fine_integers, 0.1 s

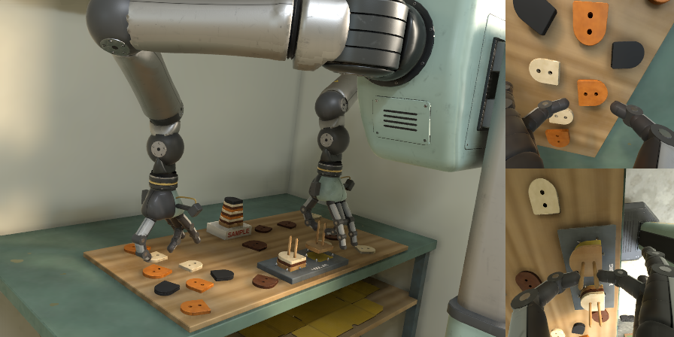R 346 -117 90, -1 0 -100, -100 1 1, 20, tips 0 -21 129, 23 80 144, 0 17 131, -23 80 144. L 494 258 57, 0 -1 -100, -25 97 -1, 56, tips 0 38 135, 23 -102 129, 0 -36 136, -23 -102 129. Base. Camera -311 822 444, 69 -70 -18, -70 -71 10
34557,-11701,8981,22089,-22274,-52,2034,0,-2134,12882,2303,8017,14413,0,1670,13064,-2303,8017,14413,49423,25824,5741,3908,-31163,161,5613,0,3776,13469,2303,-10212,12917,0,-3607,13622,-2303,-10247,12913,0,0,0

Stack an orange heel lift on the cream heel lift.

34456,-11687,8554,22075,-22286,-66,527,0,-1803,12728,2303,7979,14431,0,1132,12828,-2303,7979,14431,49715,26435,3990,5208,-31032,261,5653,0,3773,13460,2303,-10187,12962,0,-3638,13628,-2303,-10270,12924,2,-1,2
